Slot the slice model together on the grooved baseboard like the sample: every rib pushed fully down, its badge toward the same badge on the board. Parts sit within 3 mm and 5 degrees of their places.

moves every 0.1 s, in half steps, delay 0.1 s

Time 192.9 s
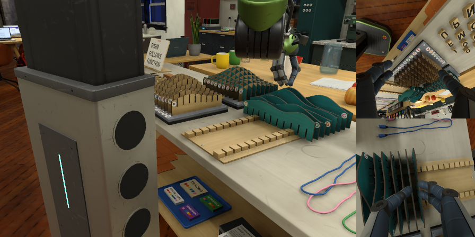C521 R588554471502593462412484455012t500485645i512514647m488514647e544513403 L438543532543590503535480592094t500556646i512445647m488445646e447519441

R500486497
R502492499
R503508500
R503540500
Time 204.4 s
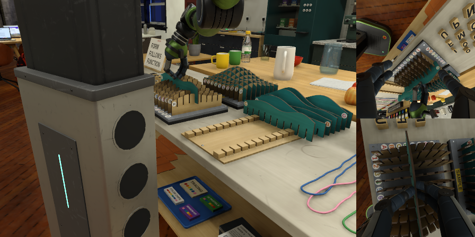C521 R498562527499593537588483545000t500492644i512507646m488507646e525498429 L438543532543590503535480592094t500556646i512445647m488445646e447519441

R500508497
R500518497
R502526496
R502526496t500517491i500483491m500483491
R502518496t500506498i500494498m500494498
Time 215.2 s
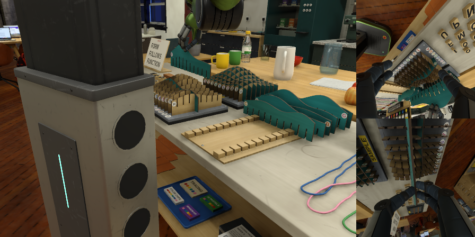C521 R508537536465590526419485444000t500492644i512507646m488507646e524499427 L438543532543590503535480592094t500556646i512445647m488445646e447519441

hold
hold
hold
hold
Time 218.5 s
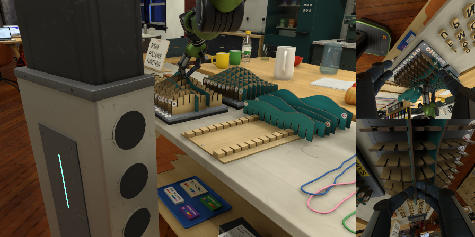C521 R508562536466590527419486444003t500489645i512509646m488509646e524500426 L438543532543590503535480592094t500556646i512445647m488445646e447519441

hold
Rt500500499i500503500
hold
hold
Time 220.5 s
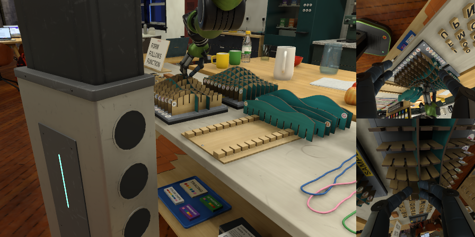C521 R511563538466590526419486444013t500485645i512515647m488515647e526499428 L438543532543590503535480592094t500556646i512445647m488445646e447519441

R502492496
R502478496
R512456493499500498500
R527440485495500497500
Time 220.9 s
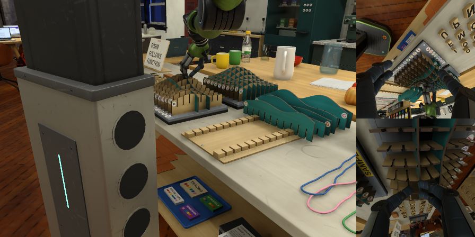C521 R511562538466590526419486444012t500485645i512515647m488514647e526499428 L438543532543590503535480592094t500556646i512445647m488445646e447519441

R561444470489500493500
R595458458484500490500
R623476445479500487500
R641486438474500485500
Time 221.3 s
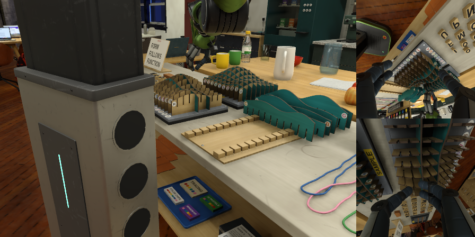C521 R519553534469592522418486445012t500485645i512514647m488514647e528501426 L437543532543590503535480592094t500556646i512445647m488445646e447519441

R647490433473500483500
R648492432473500483500
R647492430473500483500
R647494430473502483500
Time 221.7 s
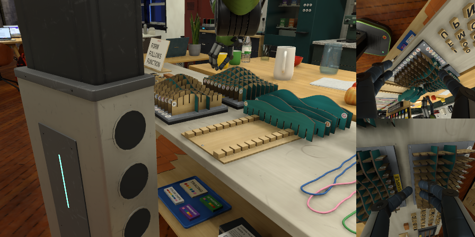C521 R546552523478597507417485447012t500485645i512514647m488514647e537503423 L438543532543590503535480592094t500556646i512445647m488445646e447519441

R647496430473502483500
R649500429472502485500
R649504429472500485500
R647506427472500485500
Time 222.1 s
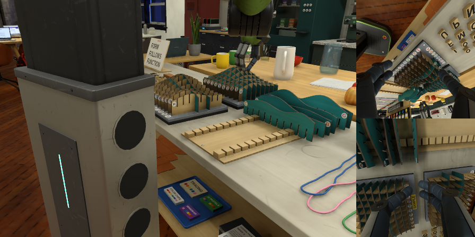C521 R567551513486599494415485450012t500485645i512514647m488514647e543502423 L437543532543590503535480592094t500556646i512445647m488445646e447519441

R646508429473500486500
R646510429473500486500
R646514429472500485500
R643516428473500483500
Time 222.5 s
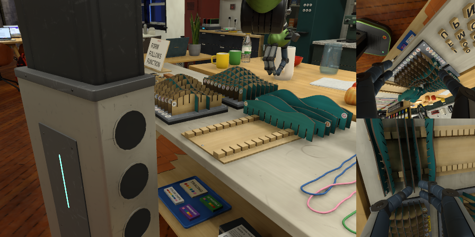C521 R592553501494597478414484452012t500485645i512514647m488514647e551500423 L438543532543590503535480592094t500556646i512445647m488445646e447519441

R633524434474500485500
R616534440477500488500
R584544457485500492500
R550548472491500495500
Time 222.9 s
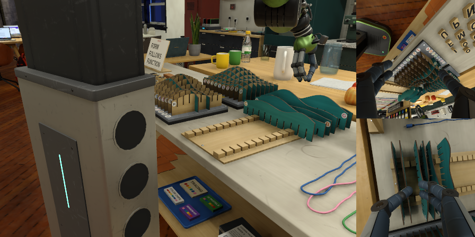C521 R616558489502593462412483455012t500485645i512514647m488514647e562495425 L438543532543590503535480592094t500556646i512445647m488445646e447519441

R521542488
R508530494
R502516496
R499508496
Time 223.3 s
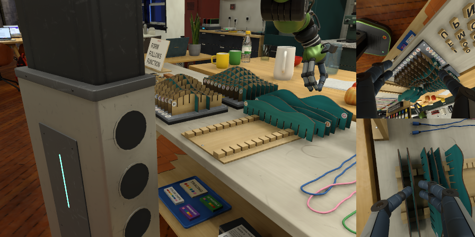C521 R621564487503591459412483456012t500485645i512514647m488514647e563494427 L438543532543590503535480592094t500556646i512445647m488445646e447519441

hold
hold
hold
hold
hold
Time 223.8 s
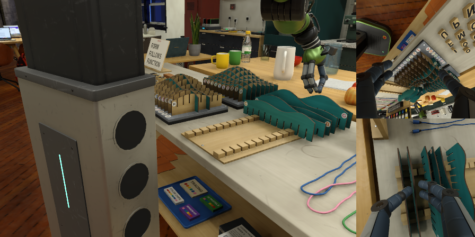C521 R621565487503591460412483456012t500485645i512514647m488514647e563494427 L438543532543590503535480592094t500556646i512445647m488445646e447519441

R499498498
hold
hold
R499500498
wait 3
R500508497
R497516497502500499500
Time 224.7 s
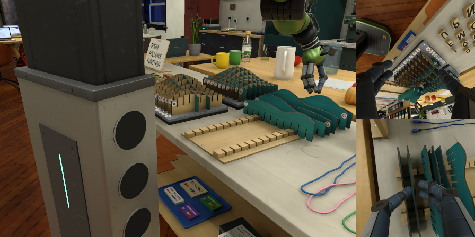C521 R621565487503591460412483456012t500485645i512514647m488514647e563493427 L438543532543590503535480592094t500556646i512445647m488445646e447519441

R497524497
R497524497
R500520497
R500514497t500504500i500496500m500496500
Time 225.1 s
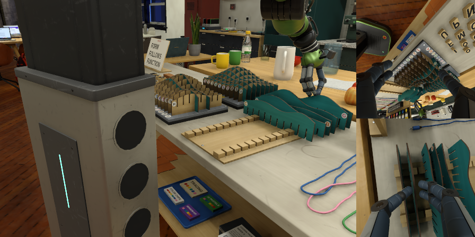C521 R620569487504592460412484456012t500485645i512514647m488514647e563493427 L438543532543590503535480592094t500556646i512445647m488445646e447519441

Rt500505500i500495500m500495500
R500502497t500505500i500495500m500495500
Rt500505500i500495500m500495500
Rt500505500i500495500m500495500
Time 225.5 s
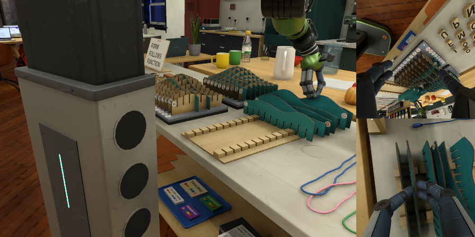C521 R620571487504592460412484456003t500490646i512510647m488510647e564492428 L438543532543590503535480592094t500556646i512445647m488445646e447519441

Rt500501500i500499500m500499500
Rt500511494i500492496m500492496
Rt500520488i500484492m500484492
R500498497t500527483i500478488m500479488
R500488497t500525484
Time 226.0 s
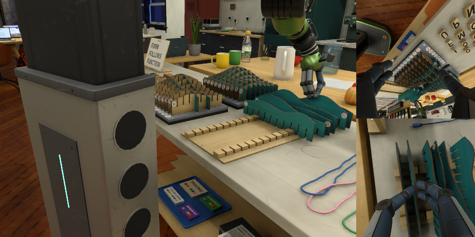C521 R620571487504592460412484455000t500493645i512508647m488508647e564492428 L438543532543590503535480592094t500556646i512445647m488445646e447519441

R499474496m500479489
R499454496t500524485
R499436496
R500410497
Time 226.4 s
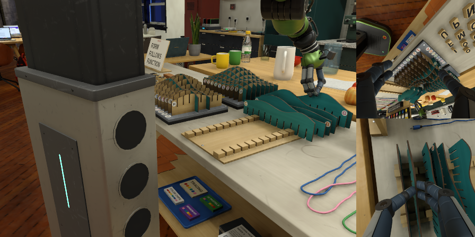C521 R620568487504592460412484455000t500493644i512508646m488508646e563494427 L438543532543590503535480592094t500556646i512445647m488445646e447519441

R497388497500502500500
R479370494500516500500
R453366490498534501500
R422386494498558501500
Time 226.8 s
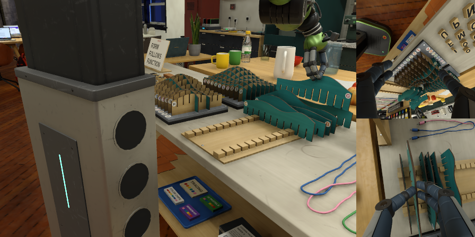C521 R620551487503592461411485457000t500493644i512508646m488508646e562496425 L438543532543590503535480592094t500556646i512445647m488445646e447519441

R399414503498574501500
R384442520500586500500
R381458541504588499500
R389470576516586497500
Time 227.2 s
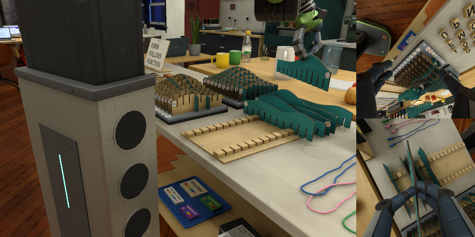C521 R603534488486592463401484497000t500493644i512508646m488508646e558492431 L438543532543590503535480592094t500556646i512445647m488445646e447519441

R397478608527580495500
R404484629534576498500
R405486636540572501500
R401486631540574508500
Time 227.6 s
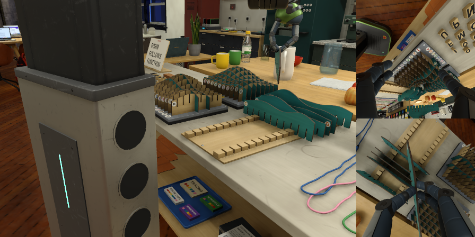C521 R587532503477596482407484535000t500493644i512508646m488508646e556486438 L438543532543590503535480592094t500556646i512445647m488445646e447519441

R396484625543574514500
R394480614538578521500
R392478602534578526500
R394474588528580531500t500523486i500478488m500478488
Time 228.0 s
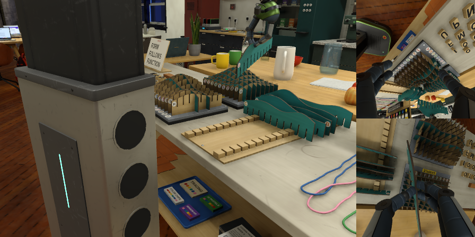C521 R570529526471595515430468564000t500493644i512508646m488508646e552479445 L438543532543590503535480592094t500556646i512445647m488445646e447519441

R396472575524580535500
R398470561518580537500
R399468547510580541500
R399470532503580541500
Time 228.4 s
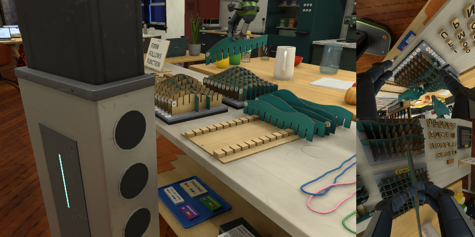C521 R553525541468585542471449581000t500493644i512508646m488508646e548477447 L438543532543590503535480592094t500556646i512445647m488445646e447519441

R400472518494580544500
R400476502486578543500
R400480486479576541500
R404488468470574535500
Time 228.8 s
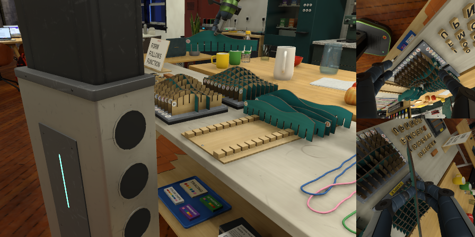C521 R537520546472579555521449584000t500493644i512508646m488508646e544481445 L438543532543590503535480592094t500556646i512445647m488445646e447519441

R406494456462574529500
R417504450457574520500
R425516453456574513500
R442538478467572507500
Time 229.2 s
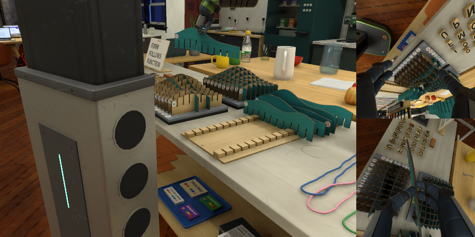C521 R520520539482586548566475571000t500493644i512508646m488508646e536488440 L438543532543590503535480592094t500556646i512445647m488445646e447519441

R457560502478566502500
R477578513490548500500
R490584510
R498578501
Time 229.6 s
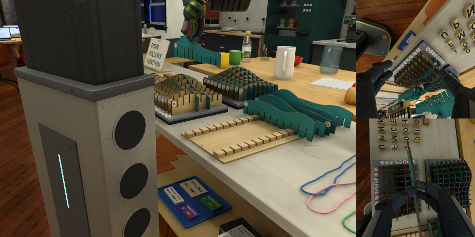C521 R513528539495591540586483548000t500493644i512508646m488508646e532489439 L437543532543590503535480592094t500556646i512445647m488445646e447519441

R500564497
R502544496
R502528496
hold
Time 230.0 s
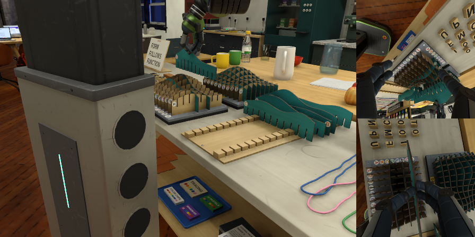C521 R513540539497592540588484545000t500493644i512508646m488508646e532490438 L438543532543590503535480592094t500556646i512445647m488445646e447519441

R500504497
hold
hold
hold
